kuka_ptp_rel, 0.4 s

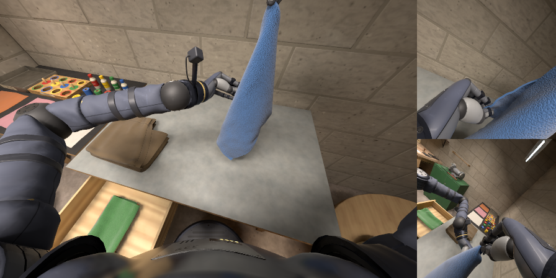R joints -56 135 96 81 144 -77 -33, 480 -120 1324, 4 31 -95, 13 94 31, 0, tips 13 42 124, 21 50 126, 2 49 126, -13 47 122, -27 49 110. L joints 82 33 -83 115 30 -36 137, 527 -106 1107, 0 -95 -31, -100 0 0, 0, tips 15 -36 126, 21 -51 126, 3 -50 126, -13 -47 122, -28 -49 109. Torso joints 664. Base. Head 0 53. Camera 125 0 1367, 61 0 -80, 0 -100 0

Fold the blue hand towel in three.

L: PTP_REL {A1 -0.15, A2 0.01, A3 0.08, A4 0.25, A5 -0.20, A6 -0.23, A7 0.12}
